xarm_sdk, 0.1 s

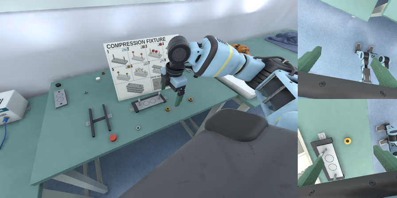R 440 -336 113, 1 -1 -100, -99 16 -1, 110. L 339 371 173, 0 0 -100, 0 -100 0, 110. Base. Head -34 46. Camera 185 -45 477, 57 -39 -72, -56 -83 0
right.set_servo_cartesian([440.4, -336.1, 112.7, -179.4, -0.4, -99.3])
right.set_gripper_position(850)
left.set_servo_cartesian([338.9, 371.2, 173.3, 179.9, -0.1, 0.0])
left.set_gripper_position(850)
base.move(0.0, 0.0, 0.0)
head.move(-34.3, 46.3)

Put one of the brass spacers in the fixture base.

right.set_servo_cartesian([439.9, -337.0, 97.9, -179.4, -0.4, -99.3])
right.set_gripper_position(562)
left.set_servo_cartesian([338.9, 371.1, 173.7, 179.9, -0.1, 0.0])
